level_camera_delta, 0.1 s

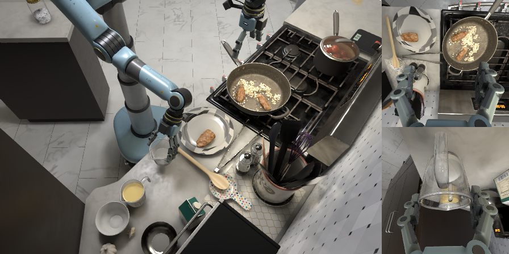R -117 920 472, -35 82 -45, 79 0 -61, 86. L 191 663 750, 0 100 0, 65 0 76, 104. Camera 1036, 0 85 53, 100 0 0

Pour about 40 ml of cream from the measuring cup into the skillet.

R536466503499477500490 L500500500500500500500
